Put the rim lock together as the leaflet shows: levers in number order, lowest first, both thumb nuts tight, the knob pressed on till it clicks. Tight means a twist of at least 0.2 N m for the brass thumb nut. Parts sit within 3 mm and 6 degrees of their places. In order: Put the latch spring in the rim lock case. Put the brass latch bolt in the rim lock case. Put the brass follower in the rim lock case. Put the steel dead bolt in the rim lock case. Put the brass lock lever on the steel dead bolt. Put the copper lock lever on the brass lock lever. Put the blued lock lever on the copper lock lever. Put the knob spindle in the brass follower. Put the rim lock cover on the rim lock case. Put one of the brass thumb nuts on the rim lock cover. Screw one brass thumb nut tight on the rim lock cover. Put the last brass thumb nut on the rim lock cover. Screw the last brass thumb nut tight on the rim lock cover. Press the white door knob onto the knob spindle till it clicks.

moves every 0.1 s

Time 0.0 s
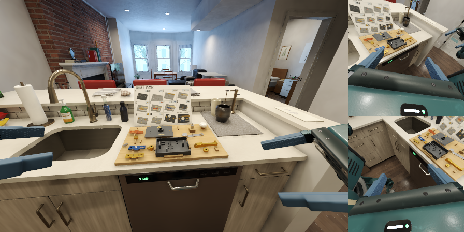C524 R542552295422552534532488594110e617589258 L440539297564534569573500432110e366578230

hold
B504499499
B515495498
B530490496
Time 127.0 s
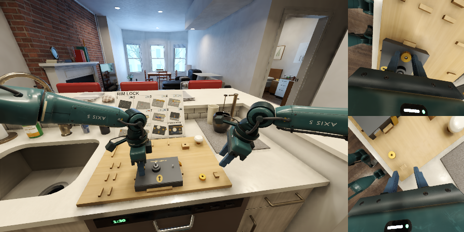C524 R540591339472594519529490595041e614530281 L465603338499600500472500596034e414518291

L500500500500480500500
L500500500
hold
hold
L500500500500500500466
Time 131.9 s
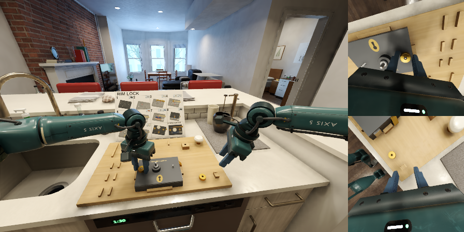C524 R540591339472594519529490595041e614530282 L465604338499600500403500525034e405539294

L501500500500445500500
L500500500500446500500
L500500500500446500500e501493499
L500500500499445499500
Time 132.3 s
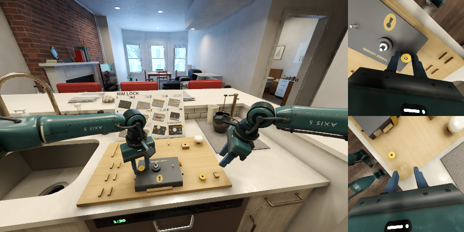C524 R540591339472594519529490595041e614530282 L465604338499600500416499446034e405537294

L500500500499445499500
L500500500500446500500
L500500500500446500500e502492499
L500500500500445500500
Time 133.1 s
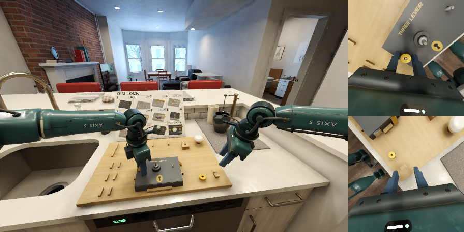C524 R540591339472594519529490595041e614530282 L465604338500600500561500421034e406532294

L499499501500445500500
L500500500500446500500
L500501500500446500500
L501500500499446500500e505490499
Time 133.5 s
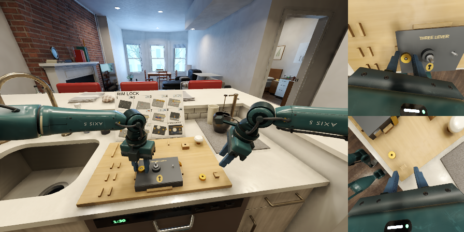C524 R540591339472594519529490595041e614530282 L465604338499600500598501481034e408529293

L501500499499446500500
L501499500500445500500
L500500500500445500500
L500500500500446499500
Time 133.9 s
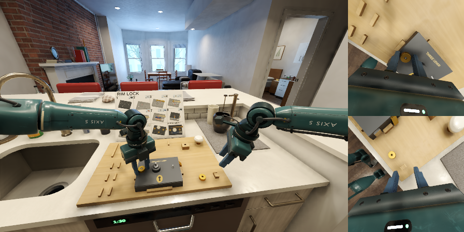C524 R540591339472594519529490595041e614530282 L465604338499600500574501567034e410525293

L500500500500446499500
L501500500499445500500e508488498
L500500500499446500500
L500499500500446500500
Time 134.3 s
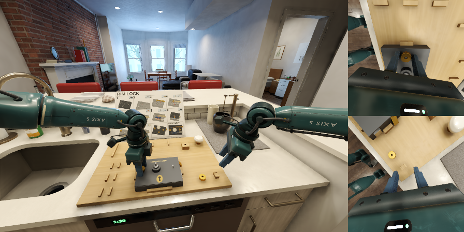C524 R540591339472594519529490595041e614530282 L465604338500600500501500600034e413520292

L500500500500458500500
L500500500499480500500
L500500500499495500500
hold
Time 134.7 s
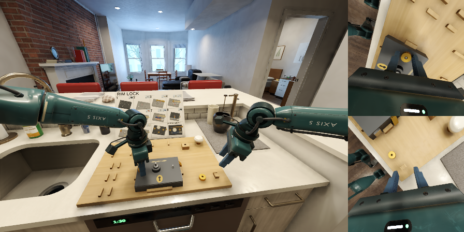C524 R540591339472594519529490595041e614530282 L465604338499600500463500593034e414518292

hold
L500500500500500500492
hold
L500500500500500500492
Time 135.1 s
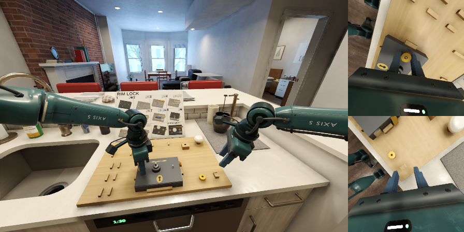C524 R540591339472594519529490595041e614530282 L465604338499600500463500593027e415518292

L500500500500500500492
hold
hold
L500500500500512500500
L500500500501533500500
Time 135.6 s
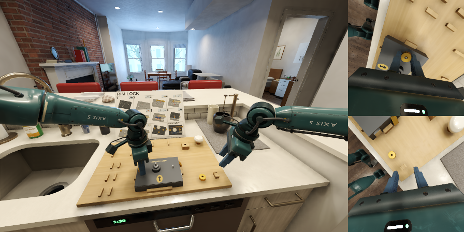C524 R540591339472594519529490595041e614530282 L465604338499600500469500595026e414519292

L500500500501547500500
L500500500501551500500
L500500500501551500500
L499500501501551500500
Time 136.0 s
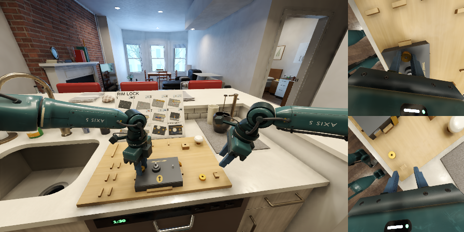C524 R540591339472594519529490595041e614530282 L465604338499600500542501591026e411523293

L499500501501552500500e496507501
L499500501501552500500
L500500501501551500500
L500500502501551500500
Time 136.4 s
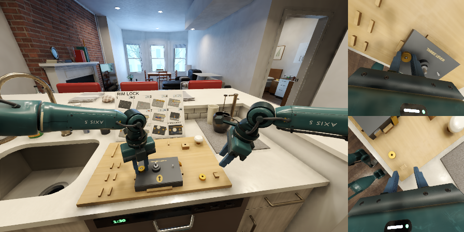C524 R540591339472594519529490595041e614530282 L465604338499600499590501544026e409526293

L500500502501552500500
L500500502501552500500
L500500502501552499500e497505500
L500500502501551499500
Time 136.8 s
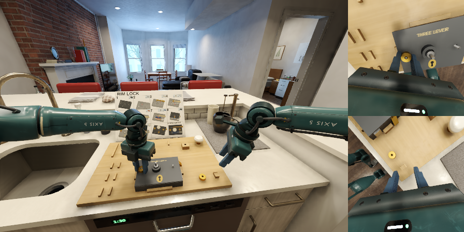C524 R540591339472594519529490595041e614530282 L465603338499600499591500459026e407530293

L501500502501551500500
L501500501501552500500
L501500501501552499500
L501501501500552499500
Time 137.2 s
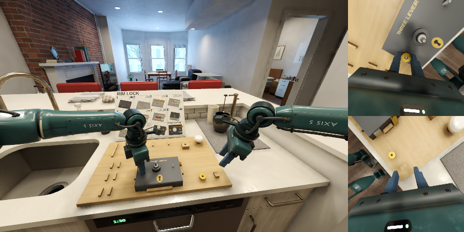C524 R540590339472594519529490595041e614530282 L465603338499600500536500407026e406533294

L501501501500552500500e500503501
L501501500501552500500
L501501500501552500500
L500501500500551500500
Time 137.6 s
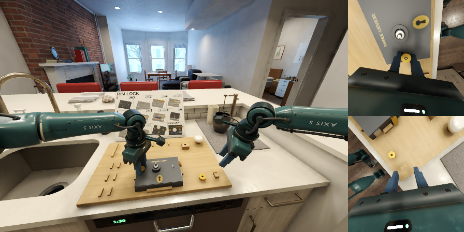C524 R540591339472594519529490595041e614530282 L465604338500600500459500409025e405535294

L500501500500551500500
L500501500500552500500
L500500500500541500492
L500500500500520500500
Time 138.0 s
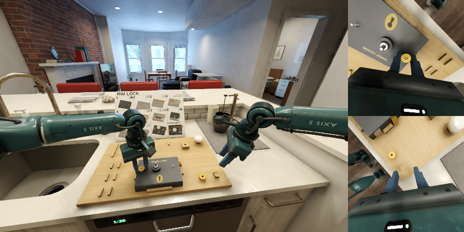C524 R540591339472594519529490595041e614530282 L465604338500600500410500456025e405538294

hold
hold
hold
hold
L500500500500502500510
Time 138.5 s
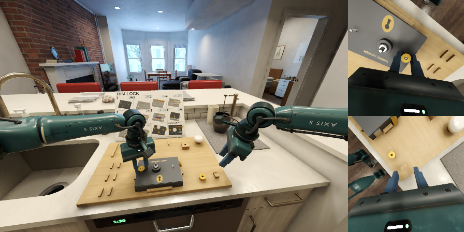C524 R540591339472594519529490595041e614530282 L465604338500600500408500460026e405538294

L500500500500502500509
hold
hold
R498501500499498499500 L500494500
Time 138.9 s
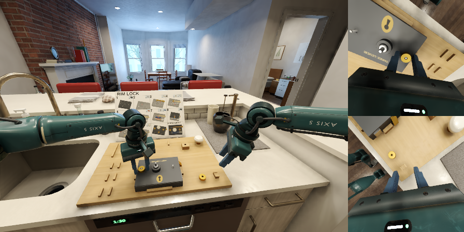C524 R540591339472594519529490595041e614530282 L465604338500600500408500462034e405538294

R495503499498495496500 L500483500
R491505497498492494500 L498475501500496498500e498486496
R488507496497490492500 L495473502499491496500
R486508496496488490500 L493476503498487493500
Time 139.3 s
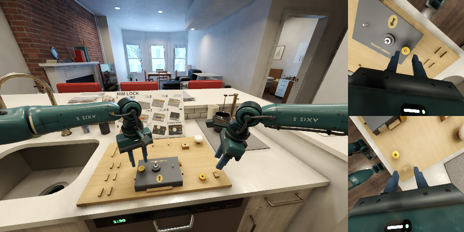C524 R536593338480597511516492598041e608527287 L464593339504600499412503453034e403533293

R486508496495486489500 L493483504497485491500
R486508496495486489500 L492489504497484491500
R486507496496487490500 L493492504498484492500
R487507497497489491500 L492494505498483492500
